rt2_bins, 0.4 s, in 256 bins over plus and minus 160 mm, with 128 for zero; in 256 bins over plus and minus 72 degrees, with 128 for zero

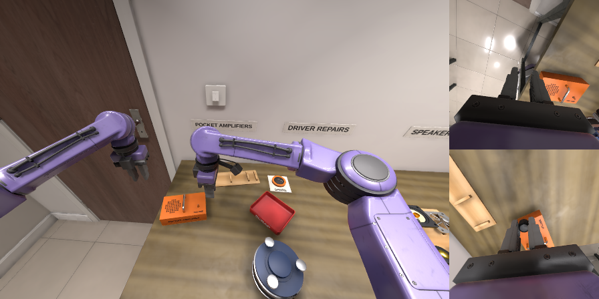R 464 55 913, 0 -1 -100, -99 10 0, 20. L 515 316 931, 0 0 -100, 16 -99 0, 26. Base. Camera 136 2 1347, 79 1 -61, 2 -100 0

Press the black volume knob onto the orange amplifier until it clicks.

0 119 154 112 128 128 128 254 128 128 128 128 128 128 184 128 128 128
